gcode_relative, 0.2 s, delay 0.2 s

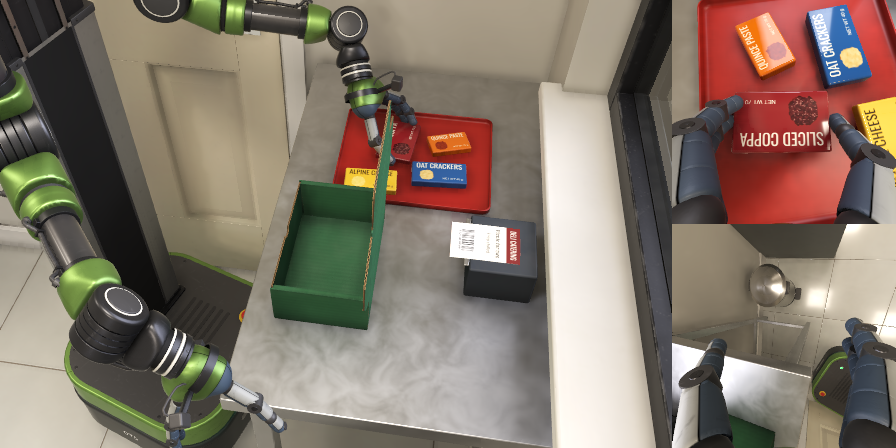R 527 -386 66, 33 -11 -94, -84 -48 -24, 126, tips 0 -75 146, 12 74 147, -12 74 147. L 480 306 25, 59 11 -80, 10 -99 -6, 99, tips 0 59 146, 12 -52 148, -12 -63 146. Base. Camera 860 -677 985, -31 57 -76, 89 46 -1

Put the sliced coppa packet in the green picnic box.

T2 G91 G1 X-3.8 Y-20.1 Z21.4 A0.0 B0.0 C0.5 S82.8
